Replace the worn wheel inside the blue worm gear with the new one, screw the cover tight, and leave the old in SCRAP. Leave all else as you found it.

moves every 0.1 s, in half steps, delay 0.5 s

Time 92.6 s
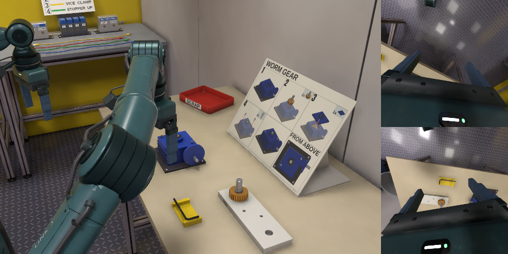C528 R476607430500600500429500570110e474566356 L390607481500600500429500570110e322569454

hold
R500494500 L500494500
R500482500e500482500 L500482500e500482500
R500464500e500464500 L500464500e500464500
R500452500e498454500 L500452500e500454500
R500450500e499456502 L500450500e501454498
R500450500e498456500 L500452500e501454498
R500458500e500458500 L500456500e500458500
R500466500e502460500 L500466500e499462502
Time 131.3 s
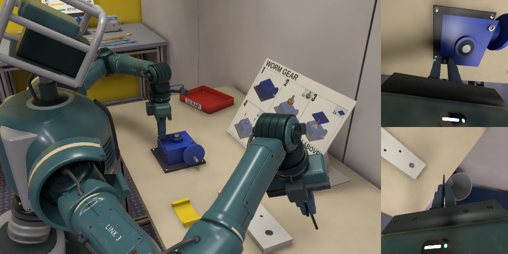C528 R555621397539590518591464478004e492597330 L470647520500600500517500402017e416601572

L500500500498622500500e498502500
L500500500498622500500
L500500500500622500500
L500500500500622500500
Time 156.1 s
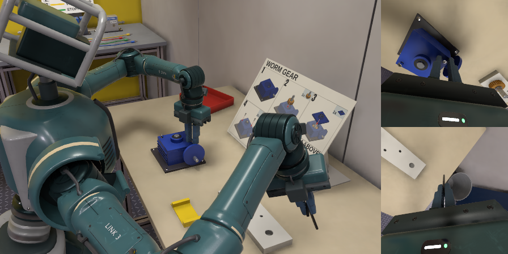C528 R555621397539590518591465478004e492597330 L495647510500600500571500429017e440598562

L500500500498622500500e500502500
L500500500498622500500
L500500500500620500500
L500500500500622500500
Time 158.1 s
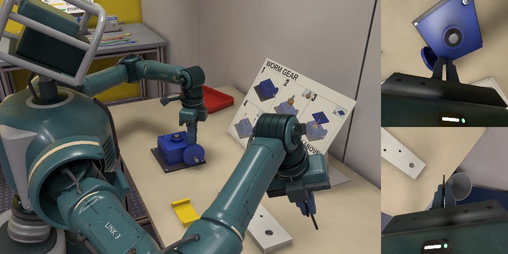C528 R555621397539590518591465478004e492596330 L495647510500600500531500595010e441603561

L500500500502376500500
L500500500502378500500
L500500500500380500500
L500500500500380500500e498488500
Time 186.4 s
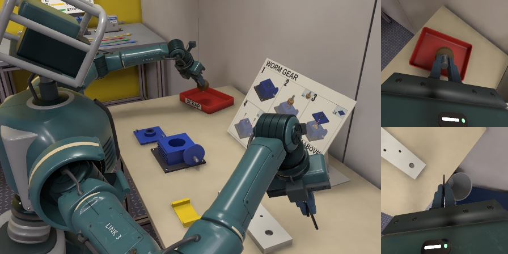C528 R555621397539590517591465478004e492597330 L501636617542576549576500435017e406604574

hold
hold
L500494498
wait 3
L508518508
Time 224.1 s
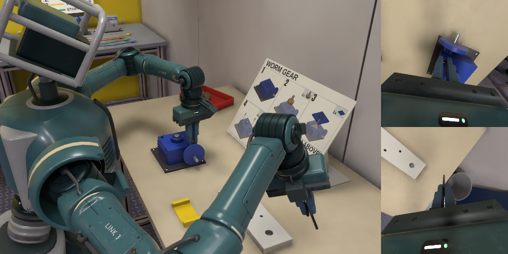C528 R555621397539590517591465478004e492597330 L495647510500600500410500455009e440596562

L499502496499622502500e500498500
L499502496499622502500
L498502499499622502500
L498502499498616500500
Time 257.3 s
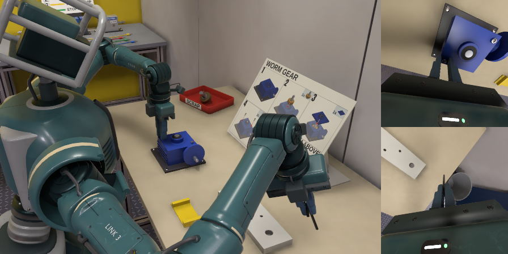C528 R556621397539590518591465478004e492597330 L469647519500600500560500420018e415590571

L500500500500428500500
L500500500500472500500
hold
L500500500500510500500
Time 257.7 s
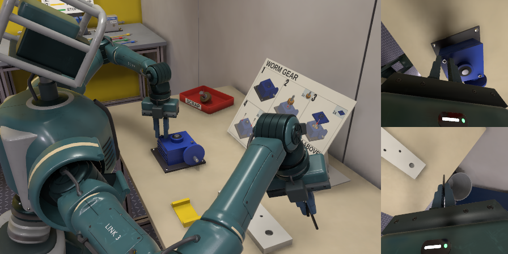C528 R556621397539590518591465478004e492597330 L469647519500600500600500498018e415589571

L500500500500550500500
L500500500500594500500e502504500
L500500500498618500500
L500500500498622500500
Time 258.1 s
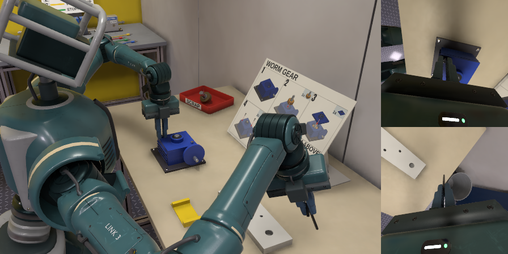C528 R556621397539590518591465478004e492597330 L470647519500600500592500540009e415588570

L500500500498622500500e499506502
L500500500500622500500
L500500500500622500500
L500500500498622500500
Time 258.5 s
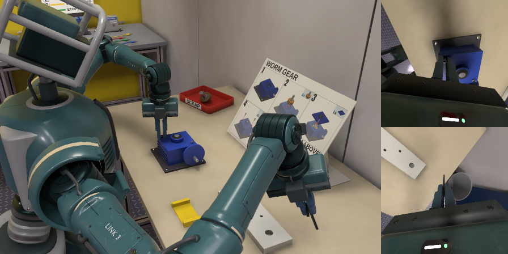C528 R556621397539590518591465478004e492597330 L469647519500600500600500495009e415588571

L500500500498620500500e500504500
L500500500498622500500
L500500500500622500500
L500500500498622500500e502506500
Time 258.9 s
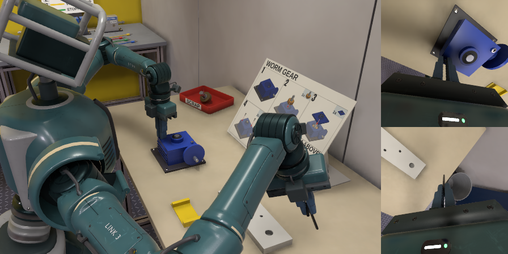C528 R556621397539590518591464478004e492597330 L469647519500600500558500418009e415590571

L500500500498620500500
L500500500498622500500
L500500500498624500500e500504500
L500500498498622500500
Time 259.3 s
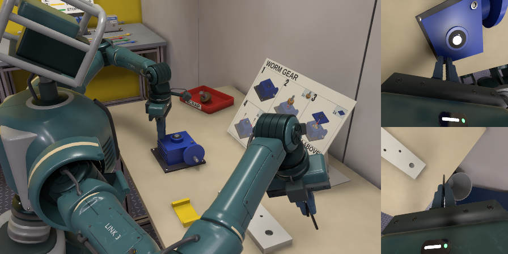C528 R556621397539590518591465478004e492597330 L469647519500600500472500404009e415591571

L500500498498622500500
L500500498498622500500
L500500498498622500500e502504500
L500502498498622500500
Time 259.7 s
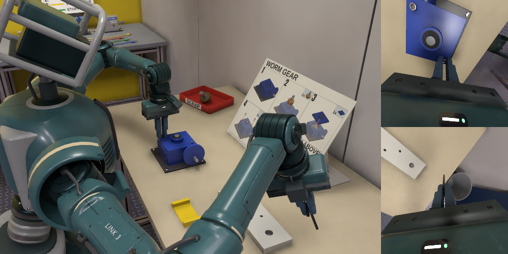C528 R556621397539590518591465478004e492597330 L469647519500600500408500461009e415593571

L500502498498622500500
L500502498499622502500e500504502
L500502498500622502500
L500502500500612500500
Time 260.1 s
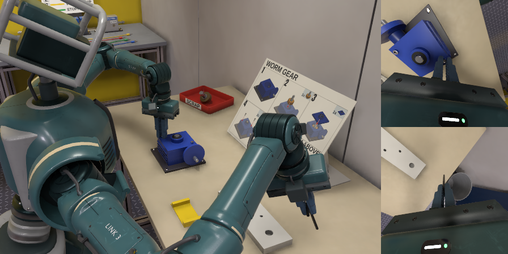C528 R556621397539590518591465478004e492597330 L470647519500600500412500548009e415595572

L498502500498572500500
L498500500498528500500
hold
hold
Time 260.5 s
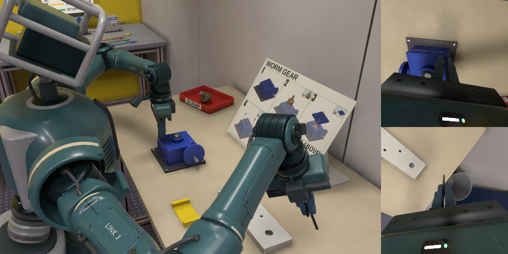C528 R556621397539590517591465478004e492597330 L470647519500600500472500596009e416596572

L500500500500450500510
L500500500502400500509e503490497
L500500500502378500500
L500500500500380500500
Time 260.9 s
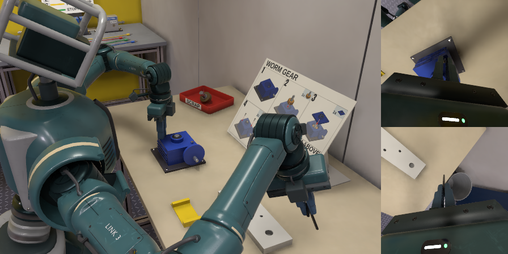C528 R556621397539590518591465478004e492597330 L470647519500600500526500597009e415597572

L500500500500378500500e496490501
L500500500500376500500
L500500500500378500500
L500500500500378500500
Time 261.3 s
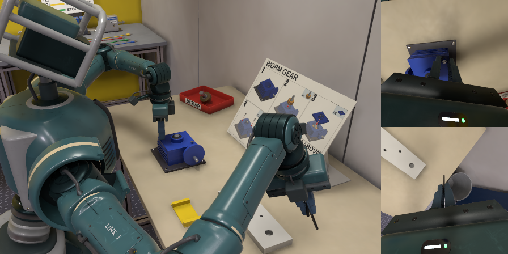C528 R555621397539590518591465478004e492597330 L470647519500600500480500598018e415596572

L500500500502378500500e500494500
L500500500502378500500
L500500500502378500500e496488501
L500500500500376500500
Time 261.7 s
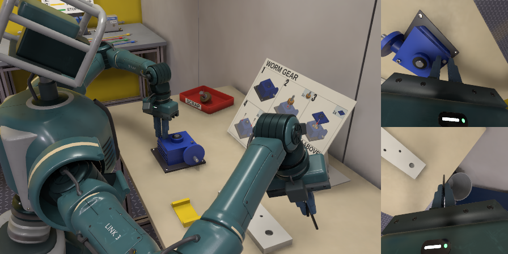C528 R556621397539590518591465478004e492597330 L469647519500600500417500555018e415594571

L500500500500378500500
L500500500502378500500
L500500500502378500500e500490498
L500500500502380500500
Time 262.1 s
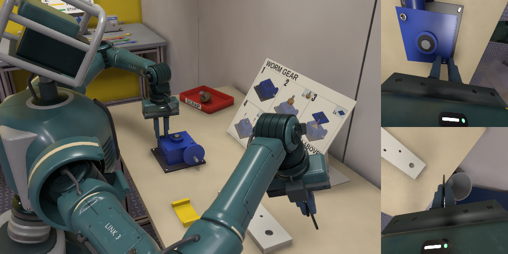C528 R556621397539590518591465478004e492597330 L470647519500600500405500470018e415593571

L500500500502380500500
L500500500500380500500e500490498
L500500500500378500500
L500500500502378500500
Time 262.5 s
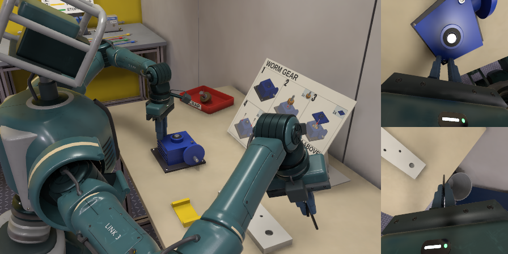C528 R556621397539590518591465478004e492597330 L469647519500600500476500403018e415592571

L500500500502378500500
L500500500502388500483e500490498
L500500500500428500500
L500500500500472500500
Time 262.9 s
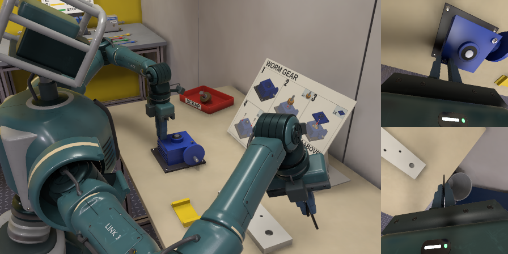C528 R556621397540590518591464478004e492597330 L469647519500600500560500420018e415590571

hold
L500500500500508500500
L500500500500550500500
L500500500500596500500
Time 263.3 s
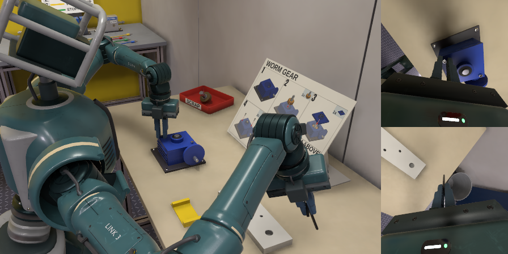C528 R556621397539590517591465478004e492597330 L469647519500600500599500484012e415589571

L500500500498616500500e500502500
L500500500498622500500
L500500500500620500500
L500500500500622500500
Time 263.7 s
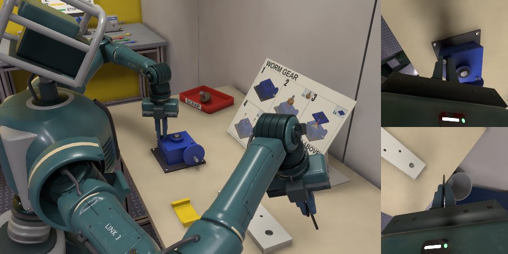C528 R556621397539590518591465478004e492597330 L469647519500600500599500490009e415588571

L500500500498624500500
L500500500498622500500e500504500
L500500500498622500500
L500500500498622500500
